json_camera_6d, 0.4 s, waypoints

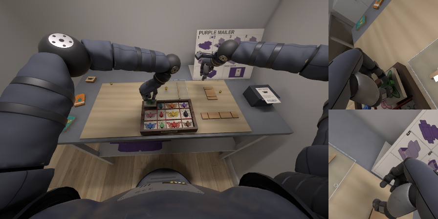R 222 -194 635, 0 58 81, -4 -81 58, 14, tips 15 26 124, 15 67 126, 6 43 74, -10 40 66, -21 39 59. L -77 -49 574, 0 69 72, 100 -2 2, 2, tips 15 -34 124, 16 -56 125, 7 -45 63, -10 -43 56, -22 -42 51. Base. Camera 524, 0 -58 -81
{"right": {"position": [0.222, -0.194, 0.635], "rotation": [-0.999, 0.034, -0.028, -0.044, -0.812, 0.582], "gripper": 0.014, "thumb": [0.015, 0.026, 0.124], "index": [0.015, 0.067, 0.126], "middle": [0.006, 0.043, 0.074], "ring": [-0.010, 0.040, 0.066], "little": [-0.021, 0.039, 0.059]}, "left": {"position": [-0.077, -0.049, 0.574], "rotation": [-0.031, -0.720, 0.693, 1.000, -0.022, 0.021], "gripper": 0.002, "thumb": [0.015, -0.034, 0.124], "index": [0.016, -0.056, 0.125], "middle": [0.007, -0.045, 0.063], "ring": [-0.010, -0.043, 0.056], "little": [-0.022, -0.042, 0.051]}, "base": [0.000, 0.000, 0.000]}

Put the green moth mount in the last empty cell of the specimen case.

{"right": {"position": [0.221, -0.194, 0.635], "rotation": [-0.999, 0.034, -0.027, -0.044, -0.812, 0.583], "gripper": 0.014, "thumb": [0.015, 0.026, 0.124], "index": [0.015, 0.067, 0.126], "middle": [0.006, 0.043, 0.074], "ring": [-0.010, 0.040, 0.066], "little": [-0.021, 0.039, 0.059]}, "left": {"position": [-0.073, -0.045, 0.577], "rotation": [-0.053, -0.713, 0.699, 0.999, -0.046, 0.029], "gripper": 0.000, "thumb": [0.016, -0.044, 0.120], "index": [0.018, -0.046, 0.122], "middle": [0.007, -0.044, 0.063], "ring": [-0.010, -0.042, 0.057], "little": [-0.021, -0.041, 0.052]}, "base": [0.000, 0.000, 0.000]}
